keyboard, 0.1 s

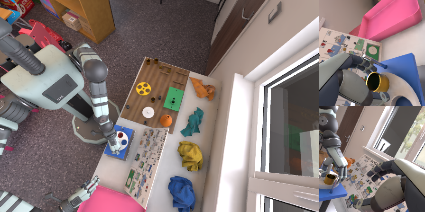R -256 823 -99, 27 75 60, 82 -51 27, 50, tips 13 8 105, 20 71 105, 5 71 105, -8 34 55. L -180 929 72, 0 100 0, -38 0 93, 44, tips 12 -10 105, 20 -67 106, 5 -67 105, -8 -35 50. Base. Camera 1829, 9 93 35, 100 -10 0

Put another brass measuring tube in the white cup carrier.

L> ring 0 1 1
